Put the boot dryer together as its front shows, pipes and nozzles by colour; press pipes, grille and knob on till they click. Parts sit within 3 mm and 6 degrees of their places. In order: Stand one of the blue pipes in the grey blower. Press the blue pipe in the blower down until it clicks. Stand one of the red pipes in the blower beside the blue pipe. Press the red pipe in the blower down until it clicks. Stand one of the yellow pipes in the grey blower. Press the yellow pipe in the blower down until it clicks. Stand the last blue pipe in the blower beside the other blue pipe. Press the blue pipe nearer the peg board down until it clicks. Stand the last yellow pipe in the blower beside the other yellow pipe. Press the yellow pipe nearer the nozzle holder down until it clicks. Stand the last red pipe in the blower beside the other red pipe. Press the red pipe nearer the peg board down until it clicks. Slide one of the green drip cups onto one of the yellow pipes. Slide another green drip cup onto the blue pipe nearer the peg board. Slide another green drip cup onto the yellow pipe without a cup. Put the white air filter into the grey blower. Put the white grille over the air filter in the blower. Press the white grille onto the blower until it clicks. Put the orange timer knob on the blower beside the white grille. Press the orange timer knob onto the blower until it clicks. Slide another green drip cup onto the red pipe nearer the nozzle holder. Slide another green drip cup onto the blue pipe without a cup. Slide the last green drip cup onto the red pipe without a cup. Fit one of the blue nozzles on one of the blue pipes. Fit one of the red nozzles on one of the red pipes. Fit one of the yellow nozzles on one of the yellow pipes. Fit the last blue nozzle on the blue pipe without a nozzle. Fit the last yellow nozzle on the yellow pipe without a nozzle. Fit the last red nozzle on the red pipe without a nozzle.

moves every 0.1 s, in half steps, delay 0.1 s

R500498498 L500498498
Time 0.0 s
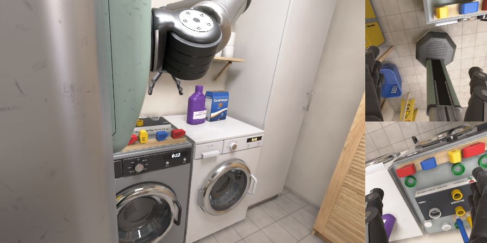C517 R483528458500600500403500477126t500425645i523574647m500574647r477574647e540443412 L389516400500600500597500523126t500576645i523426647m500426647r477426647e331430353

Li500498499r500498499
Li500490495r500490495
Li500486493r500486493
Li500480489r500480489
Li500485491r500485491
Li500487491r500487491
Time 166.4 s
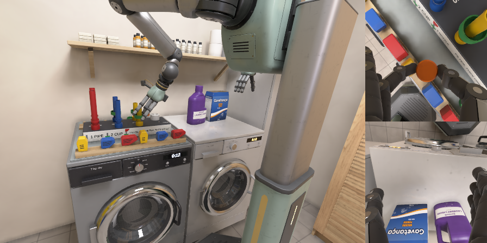C517 R602525522500600500419500441126t500425645i523574647m500574647r477574647e669425518 L459554462452587513526500596025t500523645i523416643m500481646r477422645e445444427

E378511
E365512
E366512
E382510
E411508
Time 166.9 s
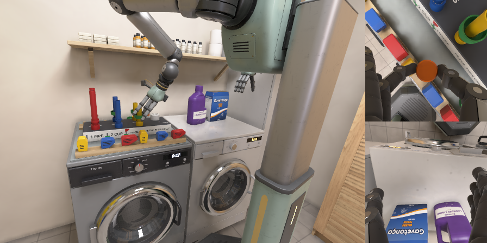C517 R602525522500600500419500441126t500425645i523574647m500574647r477574647e669425518 L459554462452587513526500596025t500523645i523416643m500481646r477422645e445444427

E447505
hold
hold
hold
hold
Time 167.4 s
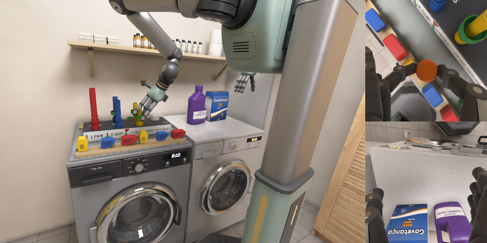C517 R602525522500600500419500441126t500425645i523574647m500574647r477574647e669425518 L459554462452587513526500596025t500523645i523416643m500481646r477422645e445444427

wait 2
L509510526500502500500
L515522558
L522530579500504500500
L525532589
L526534590501504502500t500489497m500519493
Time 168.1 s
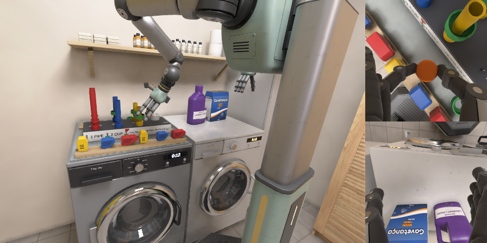C517 R602525522500600500419500441126t500425645i523574647m500574647r477574647e669425518 L462558473452587514528500596025t500523645i523416643m500481646r477422645e449448435

L525532589501504502500t500487496m500522491
L524532587500506500500t500485495m500525489
L522532586502506499500t500482494m500528487
L520530574503504500500t500480493m500530485
L516528557t500478492m500533483
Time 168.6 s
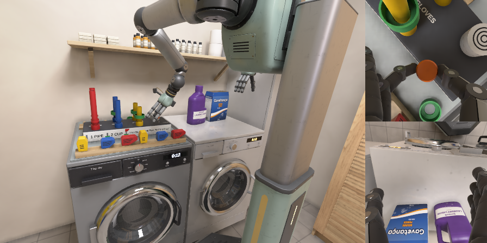C517 R602525522500600500419500441126t500425645i523574647m500574647r477574647e669425518 L469568498453587515531501595024t500523645i523416643m500481646r477422645e463457449

L509516529t500479492
Lt500482493m500530485
L499498496t500484494m500527487
Lt500490497i500496498m500518493r500501500
Lt500491497m500517493
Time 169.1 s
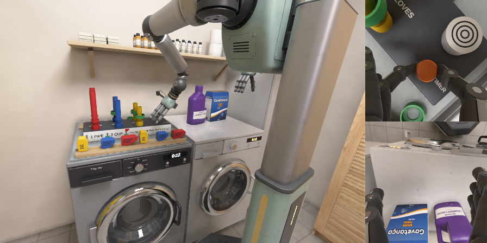C517 R602525522500600500419500441126t500425645i523574647m500574647r477574647e669425518 L471572507452587516532500595024t500523645i523416643m500481646r477422645e468461454

hold
L500498497r500499500
hold
hold
L499498496
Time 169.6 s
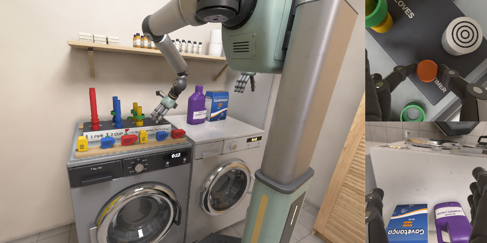C517 R602526522500600500419500441126t500425645i523574647m500574647r477574647e669425518 L471572506453587516532500595025t500524645i523412641m500481646r477422645e468461454

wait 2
L499504496
L498508494
L498512494
L499512496501500502500
L500516497
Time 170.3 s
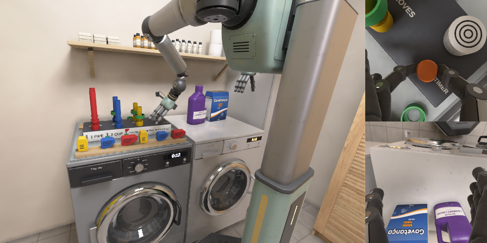C517 R602525522500600500419500441126t500425645i523574647m500574647r477574647e669425518 L470574506453587516532500595025t500524645i523412641m500481646r477422645e468462453

L500518497
L500516497e499520496
L500510497e496522493
hold
Lt500488497m500518493
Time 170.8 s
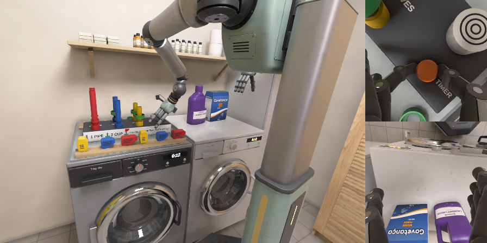C517 R602525522500600500419500441126t500425645i523574647m500574647r477574647e669425518 L470578506452586516532500595025t500524645i523412641m500481646r477422646e468467453

Lt500486496m500521492
Lt500489497m500516494
Lt500491497m500514495
Lt500497500m500505499
Lt500501500m500500501
Lm500499500
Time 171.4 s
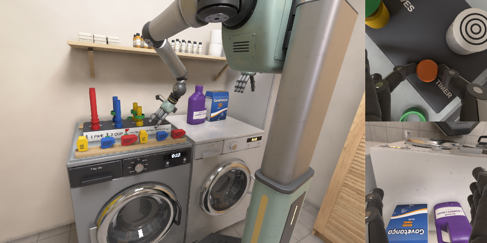C517 R602525522500600500419500441126t500425645i523574647m500574647r477574647e669425518 L470578506452586516532500595026t500524645i523412641m500480646r477422646e468467453

Lt500501500
Lm500499499
Lt500503500m500497500
Lt500506500i500495497m500493500r500492496
Lt500507499i500492494r500486492
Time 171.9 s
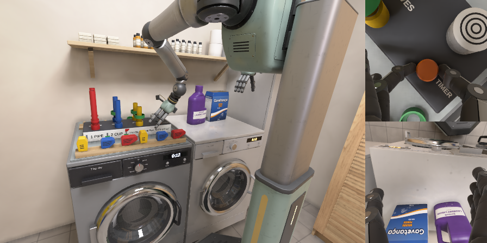C517 R602525522500600500419500441126t500425645i523574647m500574647r477574647e669425518 L471578506452586516532500595031t500527645i523412641m500478646r477422645e468467453

L500496497t500506499i500494495r500486492
L497492497499500498500t500502499i500490492r500487491
L497490497494500487500t500499500r500488491
L496492498491500474500t500498500r500490492
L494490500490500466500t500498500
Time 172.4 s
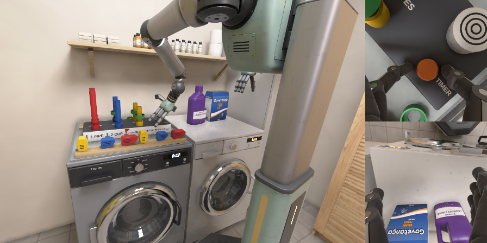C517 R602526522500600500419500441126t500425645i523574647m500574647r477574647e669425518 L471577506458590514532501595042t500532645i523401632m500472647r477402633e467466452

L494486500489500465500i500497498
L496484498489500465500
L497486500490500466500
L497486500489500468500
L496486498490500469500
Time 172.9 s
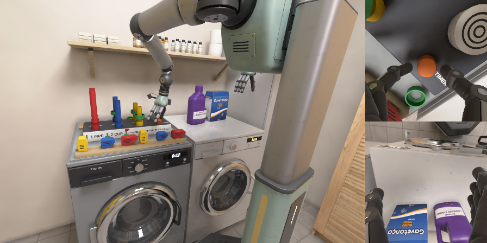C517 R602525522500600500419500441126t500425645i523574647m500574647r477574647e669425518 L470574506488599504532500595041t500530645i523399630m500472647r477398630e458462445

L496490498493500480500
hold
hold
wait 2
L500498497t500499500m500502500
L500496497t500495500m500505500
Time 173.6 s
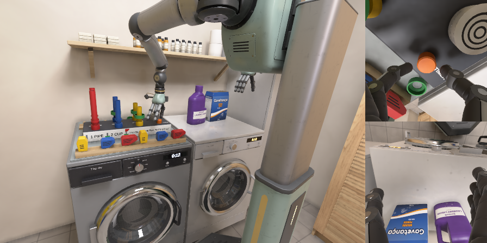C517 R602525522500600500419500441126t500425645i523574647m500574647r477574647e669425518 L470572506500600500532500595040t500530645i523399630m500472647r477398629e457462444

Lt500492500m500508500
L499498496t500489500m500510500
L499500496t500489500m500511500
Lt500489500m500507500
L500500497t500490497i500500499m500515494r500502501
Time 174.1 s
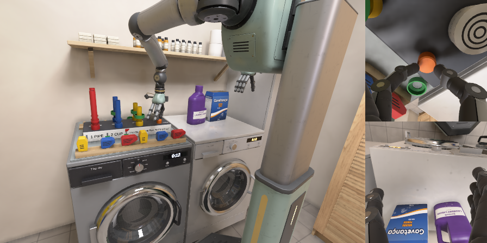C517 R602525522500600500419500441126t500425645i523574647m500574647r477574647e669425518 L470572506500600500532500595017t500519645i523399630m500484647r477398629e457462444

L500500497t500500501i500499499m500501500r500499500
Lt500499501m500501501
L500502497t500495498m500506498r500499500
L500506497t500478489i500501500m500531482r500504504
L499510496t500499500i500498498m500500501r500500501
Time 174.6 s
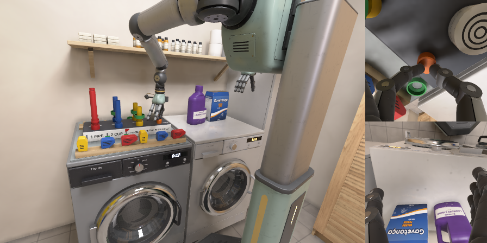C517 R602525522500600500419500441126t500425645i523574647m500574647r477574647e669425518 L470573507500600500532500595001t500513644i523400631m500494644r477397629e457462444

L498518491500500500500t500498500i500498498m500498502r500501501
L498526491t500501501i500499499m500494503r500502502
L498532488t500501501i500497498m500491504r500498498
L497538487t500502502m500489505r500498498
L497542487t500499500i500496496m500499502r500498498
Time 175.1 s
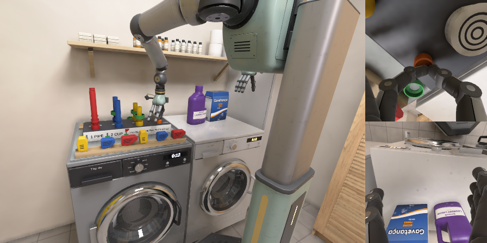C517 R603525521500600500419500441126t500425645i523574647m500574647r477574647e669425518 L470574508500600502532498595000t500511643i523401632m500496642r477399630e458464444

L497544487i500499499m500500501r500502502
L497546484i500502502r500504503
Li500503503m500501502
L497544484i500503502
Li500500499r500501501
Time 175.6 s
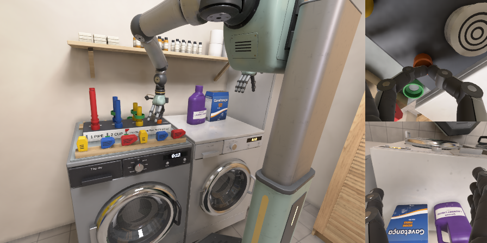C517 R603525521500600500419500441126t500425645i523574647m500574647r477574647e668424518 L470574508500600503532497595000t500511641i523401633m500496641r477402633e458464444

L497540484
L497526484t500504502i500497498m500495504r500499500
L497510484t500512503i500497498m500484505r500497497
L497500487t500517503i500496497m500476505r500496496
L498494488t500518503i500496496m500474505
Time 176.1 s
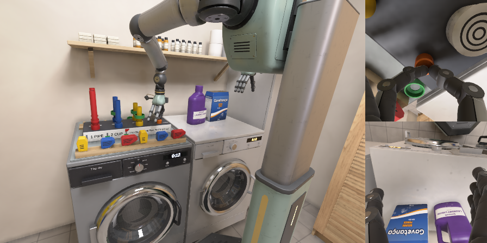C517 R602526522500600500419500441126t500425645i523574647m500574647r477574647e668425518 L470574507501600501532499595003t500514642i523403634m500494642r477401632e458464444

L501494492t500515502i500496496m500474505r500497498
L504500492t500507501i500496496m500478504
L503516495t500502500m500495501
L500530497m500503500
L499522498m500506499
